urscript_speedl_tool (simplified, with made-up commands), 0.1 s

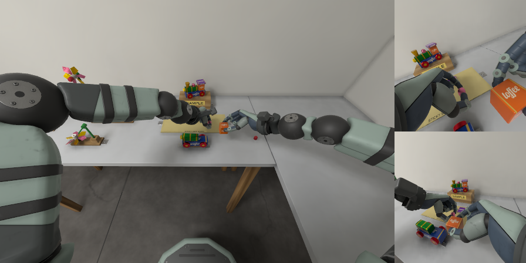R 101 363 367, -82 57 -2, -3 -1 100, 13, tips 13 22 104, 13 57 105, 6 38 53, -8 37 46. L 53 413 428, 54 84 0, 1 0 -100, 5, tips 15 -26 90, 15 -50 92, 5 -38 54, -8 -35 48. Base. Head 0 47. Camera 474, 0 73 68, 100 0 0

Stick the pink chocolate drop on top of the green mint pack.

right: speedl(in_tool([0.073, 0.000, 0.163, 0.02, -0.01, 0.01]), a=5)
right: rq_move(255)
right: set_thumb([0.000, 0.000, 0.000])
right: set_index([0.000, 0.000, 0.000])
right: set_middle([0.000, 0.000, 0.000])
right: set_ring([0.000, 0.000, 0.000])
left: speedl(in_tool([-0.104, 0.118, -0.138, 0.00, 0.00, 0.00]), a=5)
left: rq_move(255)
left: set_thumb([0.008, -0.016, 0.003])
left: set_index([0.000, 0.000, 0.000])
left: set_middle([0.000, 0.000, 0.000])
left: set_ring([0.000, 0.000, 0.000])
set_base([0.000, 0.000, 0.00])
set_head([0.00, 0.00])
